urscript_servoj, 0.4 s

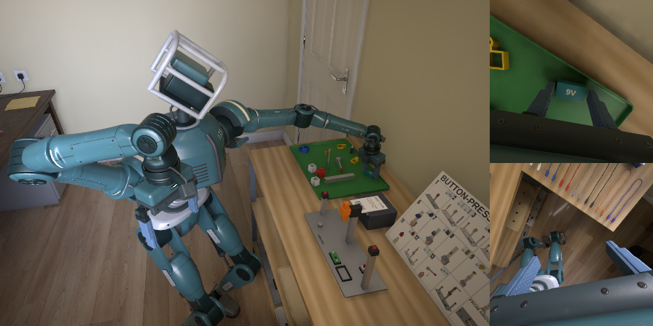R joints 2 132 25 99 -43 104 -156, 328 -351 437, 0 0 -100, 0 -100 0, 110. L joints 76 60 -90 41 -92 69 46, 499 640 27, 8 16 -98, 90 -44 0, 55. Torso joints 349. Base. Camera 748 -670 916, -49 67 -56, 82 57 -4
servoj([0.0368, 2.2975, 0.4402, 1.7241, -0.7497, 1.8196, -2.7225]) # right
rq_move(0) # right
servoj([1.3191, 1.0541, -1.5756, 0.7158, -1.6113, 1.2068, 0.8097]) # left
rq_move(127) # left
set_torso([0.349])
set_base([0.000, 0.000, 0.0000])

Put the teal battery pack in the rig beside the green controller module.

servoj([1.3215, 1.0556, -1.5757, 0.7185, -1.6127, 1.2089, 0.8110]) # left
rq_move(169) # left
set_base([0.000, 0.000, 0.0001])
